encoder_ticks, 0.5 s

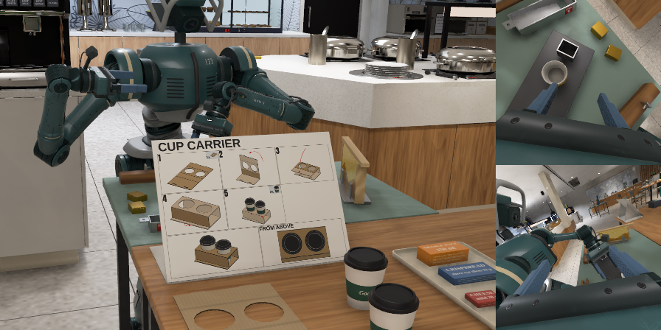R joints 14 46 31 117 -41 91 -26, 313 -269 327, 6 100 -7, 98 -7 -17, 110. L joints 68 13 -71 111 62 -81 -154, 390 -101 110, 19 -47 -86, -90 -44 4, 76. Torso joints 309. Base. Camera 1907 -880 572, -82 51 -27, 52 85 3
2202,2574,2405,3374,1580,3087,1751,110,2824,2199,1235,3308,2754,1126,301,76,309,0,0,2048

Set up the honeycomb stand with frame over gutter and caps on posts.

2202,2573,2405,3374,1580,3087,1751,110,2802,2303,1163,3455,2840,1323,85,76,309,0,0,2048
